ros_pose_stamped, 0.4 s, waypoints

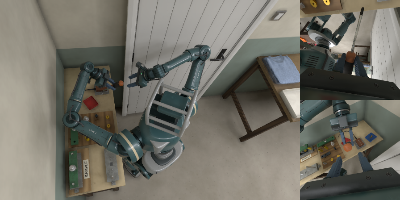R 346 -22 306, 50 48 -72, 70 -72 1, 50. L 414 49 224, -54 -48 -70, 67 -75 0, 27. Base. Camera -127 404 1307, 27 -39 -88, -63 -76 15
right_pose: {position: {x: 0.3457, y: -0.0217, z: 0.3057}, orientation: {x: -0.858, y: -0.350, z: -0.350, w: 0.139}}
right_gripper: {position: 0.0499}
left_pose: {position: {x: 0.4143, y: 0.0490, z: 0.2238}, orientation: {x: 0.860, y: 0.329, z: -0.365, w: 0.137}}
left_gripper: {position: 0.0271}
base: {forward: 0.0000, left: 0.0000, turn_left: 0.000}

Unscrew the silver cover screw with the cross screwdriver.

right_pose: {position: {x: 0.3449, y: -0.0222, z: 0.3059}, orientation: {x: -0.857, y: -0.350, z: -0.351, w: 0.139}}
left_pose: {position: {x: 0.4131, y: 0.0484, z: 0.2243}, orientation: {x: 0.864, y: 0.324, z: -0.361, w: 0.138}}
left_gripper: {position: 0.0002}
base: {forward: 0.0474, left: -0.0129, turn_left: 0.005}
